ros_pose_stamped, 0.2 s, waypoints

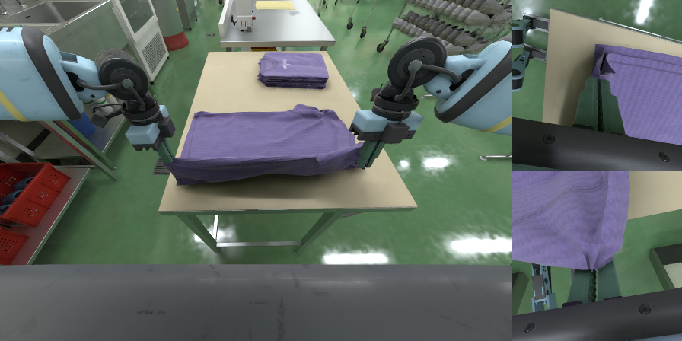R 450 -266 955, -26 -1 -97, 4 -100 -1, 5. L 489 237 926, -9 0 -100, 100 3 -9, 2. Base. Head 0 55. Camera 190 0 1290, 57 0 -82, 0 -100 0
right_pose: {position: {x: 0.4499, y: -0.2663, z: 0.9547}, orientation: {x: 0.991, y: 0.022, z: -0.131, w: 0.000}}
right_gripper: {position: 0.0048}
left_pose: {position: {x: 0.4888, y: 0.2366, z: 0.9256}, orientation: {x: -0.696, y: -0.717, z: 0.033, w: 0.031}}
left_gripper: {position: 0.0023}
base: {forward: 0.0000, left: 0.0000, turn_left: 0.000}
head: {pan: 0.000, tilt: 0.961}

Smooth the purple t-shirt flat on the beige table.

right_pose: {position: {x: 0.4563, y: -0.2660, z: 0.9614}, orientation: {x: 0.991, y: 0.022, z: -0.130, w: 0.000}}
right_gripper: {position: 0.0000}
left_pose: {position: {x: 0.4983, y: 0.2376, z: 0.9390}, orientation: {x: -0.696, y: -0.717, z: 0.033, w: 0.032}}
left_gripper: {position: 0.0049}
base: {forward: 0.0000, left: -0.0004, turn_left: 0.000}
head: {pan: 0.000, tilt: 0.952}
